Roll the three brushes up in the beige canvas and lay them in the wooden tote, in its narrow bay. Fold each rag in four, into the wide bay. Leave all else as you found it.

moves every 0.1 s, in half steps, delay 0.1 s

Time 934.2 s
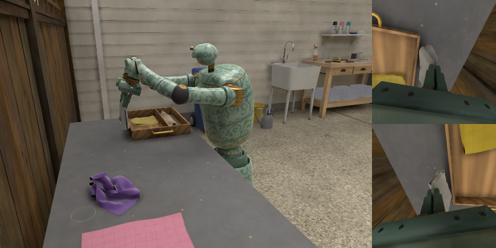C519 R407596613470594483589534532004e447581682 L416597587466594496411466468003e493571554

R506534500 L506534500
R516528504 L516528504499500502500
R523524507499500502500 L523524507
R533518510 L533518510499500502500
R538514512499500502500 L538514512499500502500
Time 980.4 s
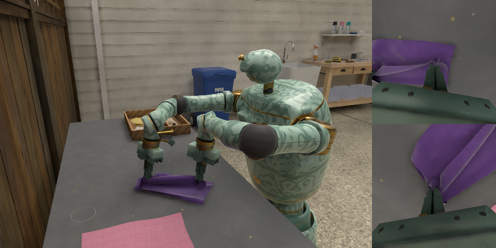C519 R463632473486599495565505424002e489580545 L511630465486599495585509448002e545563401

R503502508 L507508511
R504500506502498501500 L504504506
R503500503 L503502503
hold
hold
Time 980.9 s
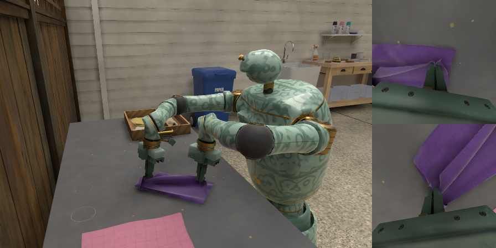C519 R463633475487599496567506426002e489580547 L512632467486599495585509448002e543564403

hold
R500494500 L500492500
R502488501498502499500 L499484497
R501478503497504501500 L498474495e506490496
R500470504497506501500 L498464493499500502500e508484495
R500462504499506502500 L497452492
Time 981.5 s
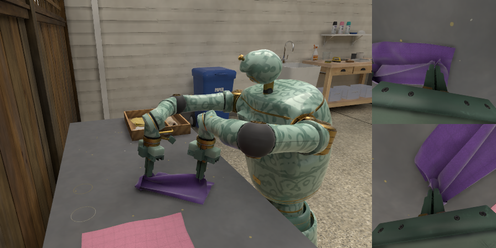C519 R463630475486599495565505424002e489579548 L512629466486599496585509448002e544563402

R502458505499506504500 L495446492499500504500
R502454505497508503500 L495444492
R502454505497508503500 L495444490497498503500
R502456505497508503500 L495444490497498503500
R502456505497508503500 L495446490499500504500
